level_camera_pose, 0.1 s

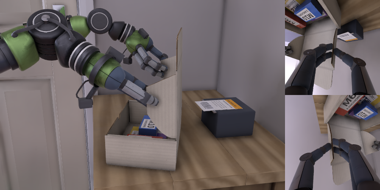R 17 206 571, 75 58 30, -37 0 93, 0, tips 0 -10 143, 12 5 146, -12 4 143. L 59 206 815, 61 58 -54, 66 0 75, 0, tips 0 10 142, 12 -5 146, -12 -4 143. Base. Camera 377, 0 33 95, 100 0 0
R504552393575558530463500593000t500500500i500500500m500500500 L515551454561558446566500575000t500500500i500500500m500500500 B500500500

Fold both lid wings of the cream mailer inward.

R504552399579556525470500596000t500517492i500479488m500498499 L512552448566556450560500580000t500484493i500519489m500503498
